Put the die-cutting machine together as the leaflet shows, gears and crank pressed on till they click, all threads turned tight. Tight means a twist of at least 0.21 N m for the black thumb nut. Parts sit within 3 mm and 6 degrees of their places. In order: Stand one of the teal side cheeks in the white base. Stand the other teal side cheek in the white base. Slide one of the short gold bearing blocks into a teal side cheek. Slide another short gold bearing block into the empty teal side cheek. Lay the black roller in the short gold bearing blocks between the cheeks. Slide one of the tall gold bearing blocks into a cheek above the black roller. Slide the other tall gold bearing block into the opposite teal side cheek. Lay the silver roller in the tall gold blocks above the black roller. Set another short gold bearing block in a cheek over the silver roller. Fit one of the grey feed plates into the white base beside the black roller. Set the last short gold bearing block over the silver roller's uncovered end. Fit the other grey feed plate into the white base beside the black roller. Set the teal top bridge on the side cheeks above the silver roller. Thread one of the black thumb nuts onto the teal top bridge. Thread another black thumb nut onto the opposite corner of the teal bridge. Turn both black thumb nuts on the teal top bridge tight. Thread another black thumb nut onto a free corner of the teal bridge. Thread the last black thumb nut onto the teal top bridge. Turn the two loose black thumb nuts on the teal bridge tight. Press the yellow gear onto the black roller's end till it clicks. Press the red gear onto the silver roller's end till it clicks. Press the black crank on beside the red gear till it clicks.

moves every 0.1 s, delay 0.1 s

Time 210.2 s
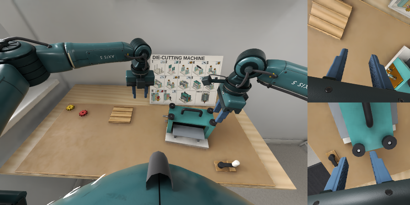C545 R566589323500600500521500598040e625542276 L484590353492600505598507517040e426530313

L446500509503489503500
L445500510503489503500e467496484
Re500496501 L445499510504489503500e470495484
L445499509504489503500
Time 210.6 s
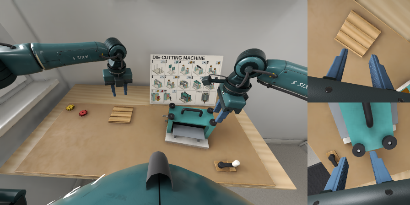C545 R566589322500600499521500598040e625542276 L460590357486599509594510534040e411528307

L445500509504489503500
L446501509504490503500
L445502509505490503500
L445505509505489503500
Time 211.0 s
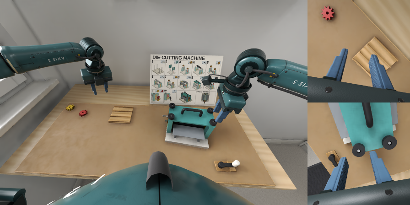C545 R566589323500600500521500598040e625541276 L436590361480597512586511549040e398529299

L446511509505489503500
L449517509505489503500
L450522508505489502500
L452526508506490502500
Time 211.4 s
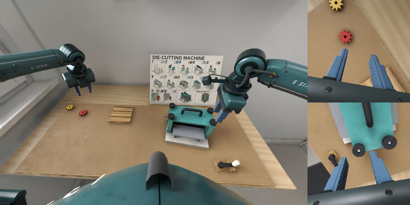C545 R566589323500600500521500598040e625541276 L412596366474595516576510564040e391532293

L453529508506490502500
L454530508506490502500e496510495
L455530507506490502500
L455530507506490502500
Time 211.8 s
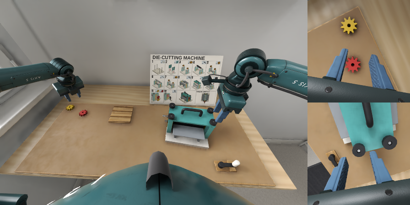C545 R566589322500600500521500598040e625541276 L391609369469593520565505576040e387537290

L459528507506491502500
L466523506505493501500
L482512503503496501500
L495503501
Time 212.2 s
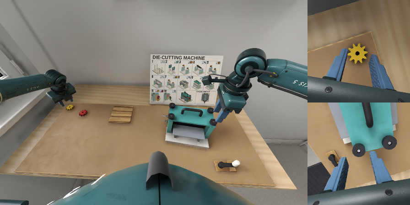C545 R566589322500600500521500598040e625541276 L375620372465591522554501584040e388543290

hold
hold
L500500500500500500516
L500500500
hold
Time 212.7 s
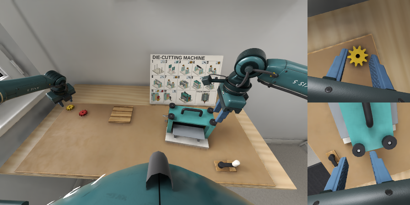C545 R566589323500600500521500598040e625541276 L374620372464591523554500584042e388544290

hold
L500502500
L501512500
L502521501500501499500
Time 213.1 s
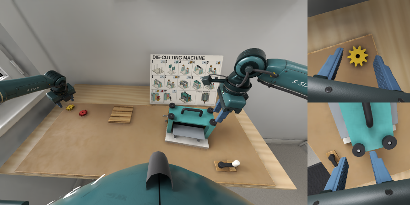C545 R566589323500600500521500598040e625541277 L374620372464591523554500584056e388544290

L501522501
L501517500
L500509500
hold
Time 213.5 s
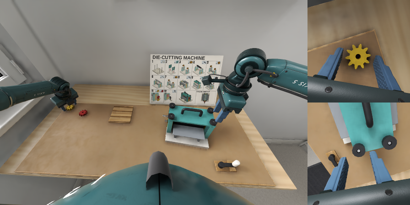C545 R566589322500600500521500598040e625541276 L375629373465591523555500584056e390548292

hold
hold
L500500500501500500460
L500500500501500500460
L500500500500500500460
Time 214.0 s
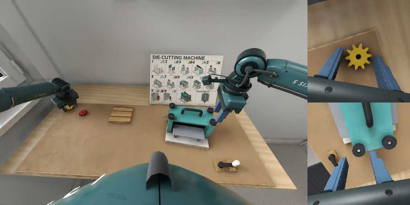C545 R566589323500600500521500598040e625541276 L375630373465591524555499584051e390548292

L500500500499500500460
L500500500500500500490
L500500500500500500490
L500500500500500500490
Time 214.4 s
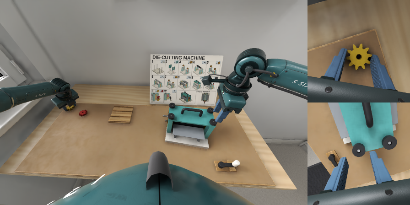C545 R566589323500600500521500598040e625541276 L375630373465591523555499584043e390548292

hold
hold
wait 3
R492493505500499500494 L509489498499500497500
R483488510 L520479495499500493500
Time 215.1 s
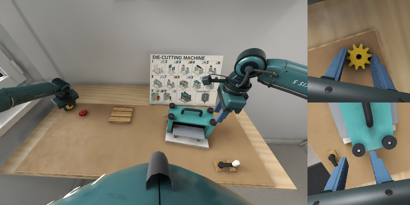C545 R565589323500600499521500598040e625541276 L375629372466591523555499584043e390548292

R473488516500499500500 L535477492498499487500
R466494520500498500500 L547482489497499483500
R464506522 L555488488497499481500
R469518519501498500500 L557495487497499481500e496496495
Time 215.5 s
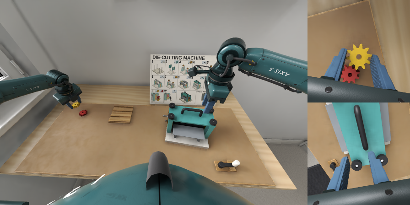C545 R552585330500600499519501598034e616540287 L392620369485597520553491584043e386544288

R481527511 L558499486497499481500e498500498
R493529504 L558499486496499481500e500502500
R499518501 L559500486496499481500
R500506500 L559501486496500481500
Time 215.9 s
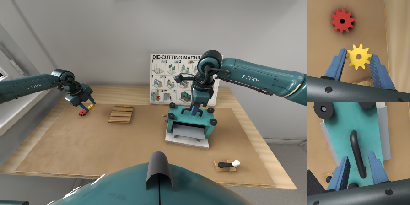C545 R545596334501600500517500598034e609544294 L418618362512598515548481586043e385543287

L558500486496500480500
L557499487497499481500
L557499487496499481500
L558499486496500481500
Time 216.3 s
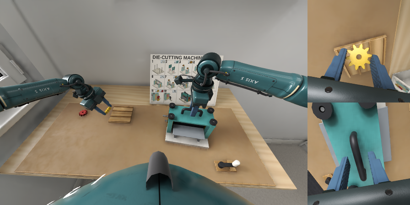C545 R545596335500600500517500598034e609545294 L443618356540591510540473588043e386547287

L557499486496500481500e508511507
L557499487496499481500
L557501486496499481500
L556501486496500481500
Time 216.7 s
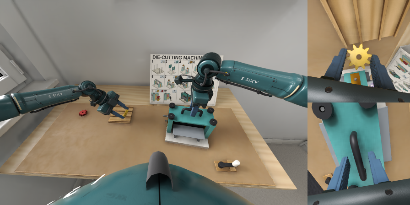C545 R545596334500600500517500598034e609545294 L469618350564576504531469590043e389552290

L555502486495500482500
L555503486495500482500
L556503486496500481500
L554503487496500482500
